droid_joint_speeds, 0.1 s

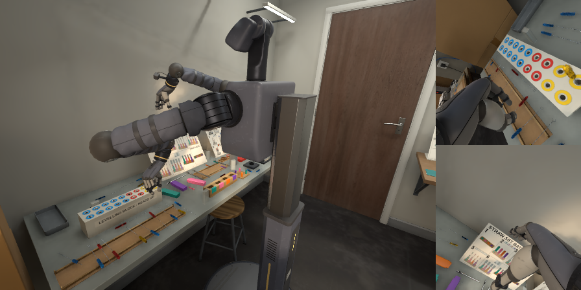R joints 96 10 -75 85 -121 96 -110, 586 38 439, 0 0 -100, 100 0 0, 96, tips 15 -12 123, 21 106 124, 4 106 125, -13 107 122, -28 104 102. L joints 65 50 -95 119 58 -109 150, 371 265 121, -20 -8 -98, -15 -98 12, 6, tips 15 -32 124, 16 -62 126, 6 -44 74, -10 -40 66, -21 -39 59. Torso joints 802. Base. Camera -343 685 603, 61 -73 -32, -76 -65 1

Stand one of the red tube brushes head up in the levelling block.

[0.00, 0.01, 0.00, 0.00, 0.00, 0.00, 0.00, 0.00, 0.000, 0.000, 0.000, 0.000, 0.000, 0.000, 0.000, 0.000, 0.000, 0.000, 0.000, 0.000, 0.000, 0.000, 0.000, -0.14, 0.03, -0.06, -0.14, -0.22, -0.10, 0.41, 0.94, 0.000, 0.000, 0.000, 0.000, 0.000, 0.000, 0.000, 0.000, 0.000, 0.000, 0.000, 0.000, 0.000, 0.000, 0.000, 0.000, 0.000, 0.000, 0.00]
